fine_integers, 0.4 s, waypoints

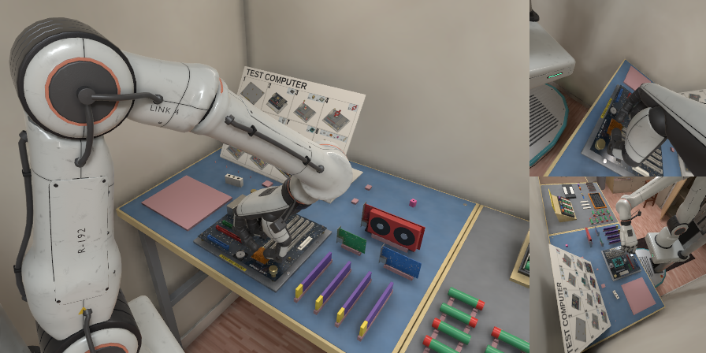R 424 90 42, 0 -1 -100, -24 97 -1, 6, tips 24 47 155, 25 84 157, 9 64 89, -14 61 80, -31 59 73. Base. Camera 65 -424 667, 49 67 -56, 79 -61 -4
42407,8974,4189,3742,-31153,129,611,2420,4658,15467,2533,8378,15685,908,6419,8932,-1414,6053,7980,-3126,5896,7281,0,0,0

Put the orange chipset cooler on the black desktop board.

42520,8903,3383,3486,-30971,595,0,2513,5358,15167,2644,7801,15446,910,6427,8933,-1430,6085,7925,-3075,5893,7294,-2,-6,-4
